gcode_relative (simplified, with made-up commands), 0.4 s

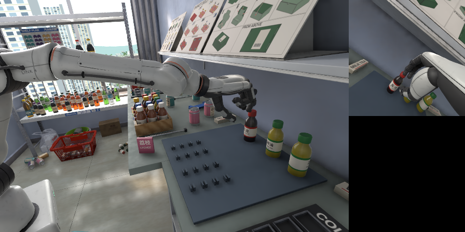R 803 -367 982, 46 -16 -87, 82 -28 49, 41, tips 21 35 176, 33 97 178, 8 97 178, -14 57 94, -30 55 84. Base. Camera 291 -667 1219, 55 74 -39, 78 -63 -8

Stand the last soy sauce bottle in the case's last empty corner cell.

G91 G1 X0.9 Y0.2 Z-0.1 A0.0 B0.0 C0.0 S40.7
